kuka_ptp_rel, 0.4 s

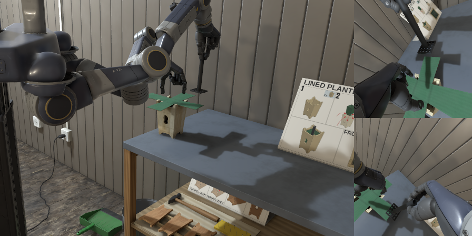R joints -25 106 -30 23 42 -89 -9, 591 159 347, 0 0 -100, 65 76 0, 7, tips 15 36 124, 24 59 125, 6 57 125, -10 43 56, -22 42 51. L joints -34 85 65 104 -54 -103 -57, 510 256 188, -1 -8 -100, -100 3 0, 47, tips 15 -4 125, 15 -90 126, 6 -44 74, -10 -40 65, -22 -40 57. Torso joints 501. Base. Camera 174 -1099 577, 24 91 -34, 97 -24 5

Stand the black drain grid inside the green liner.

R: PTP_REL {A1 -0.57, A2 -1.07, A3 -0.17, A4 2.21, A5 -0.10, A6 -0.56, A7 1.34}
R: GRIP(0.0)
L: PTP_REL {A1 13.39, A2 7.09, A3 1.70, A4 -14.06, A5 -1.16, A6 0.91, A7 -1.95}
L: GRIP(47.7)
L: SET_little({little_x 1.0, little_y 0.6, little_z 1.3})
SET_torso({t1 -1.5})
